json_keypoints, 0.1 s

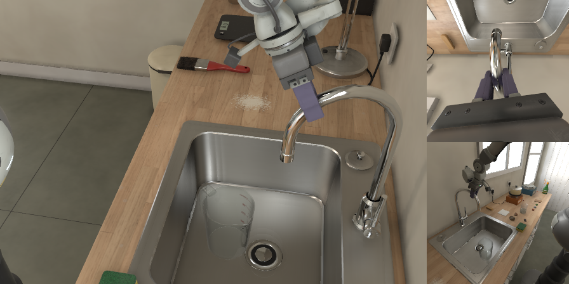R 676 157 491, 46 -7 -89, -13 98 -14, 23. Camera 632 -496 980, -14 73 -67, 98 19 0
{"arm": {"points": [620.7, 165.2, 597.2, 678.5, 135.9, 493.9, 673.0, 178.6, 487.9]}}

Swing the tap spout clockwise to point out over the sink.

{"arm": {"points": [615.3, 207.2, 597.3, 667.1, 168.1, 494.2, 670.1, 208.8, 488.5]}}
